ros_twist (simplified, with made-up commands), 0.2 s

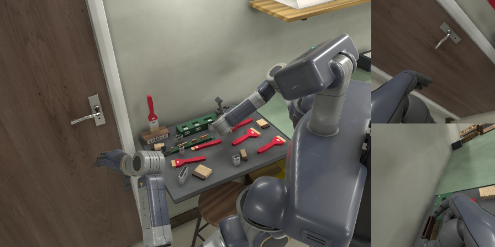R 536 -499 68, 75 -50 -43, -56 -83 0, 28, tips 16 17 124, 15 74 126, 6 45 62, -10 43 56, -22 42 51. L 578 180 230, 38 8 -92, -90 27 -35, 96, tips 15 12 123, 21 -106 124, 4 -106 125, -13 -107 122, -28 -104 102. Base. Camera -32 650 959, 45 -66 -60, -85 -52 -7

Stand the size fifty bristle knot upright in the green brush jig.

right_twist: {linear: {x: 0.000, y: 0.000, z: 0.000}, angular: {x: 0.00, y: 0.00, z: 0.00}}
right_gripper: {position: 0.030}
right_thumb: {thumb_x: -0.004, thumb_y: -0.048, thumb_z: 0.005}
right_index: {index_x: 0.002, index_y: 0.046, index_z: 0.005}
right_middle: {middle_x: 0.000, middle_y: 0.000, middle_z: 0.000}
right_ring: {ring_x: 0.000, ring_y: 0.000, ring_z: 0.000}
right_little: {little_x: 0.000, little_y: 0.000, little_z: 0.000}
left_twist: {linear: {x: 0.000, y: 0.000, z: 0.000}, angular: {x: 0.00, y: 0.00, z: 0.00}}
left_gripper: {position: 0.096}
left_thumb: {thumb_x: 0.000, thumb_y: 0.000, thumb_z: 0.000}
left_index: {index_x: 0.000, index_y: 0.000, index_z: 0.000}
left_middle: {middle_x: 0.000, middle_y: 0.000, middle_z: 0.000}
left_ring: {ring_x: 0.000, ring_y: 0.000, ring_z: 0.000}
left_little: {little_x: 0.000, little_y: 0.000, little_z: 0.000}
cmd_vel: {linear: {x: 0.000, y: 0.000}, angular: {z: 0.00}}
